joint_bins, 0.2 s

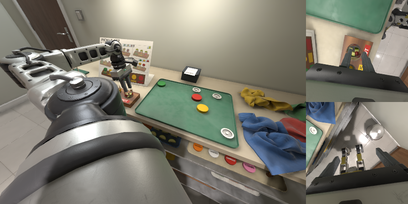R joints 133 40 -102 104 -55 98 -117, 372 -156 316, 0 0 -100, 0 -100 0, 110. L joints 92 123 -93 99 -81 86 -75, 184 590 93, 12 -14 -98, -77 -63 0, 30. Torso joints 377. Base. Head 63 42. Camera 78 74 438, 34 66 -67, 89 -46 0

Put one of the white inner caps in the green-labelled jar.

128 128 128 129 128 128 128 255 130 112 127 133 130 120 162 157 128 128 128 128 128 128
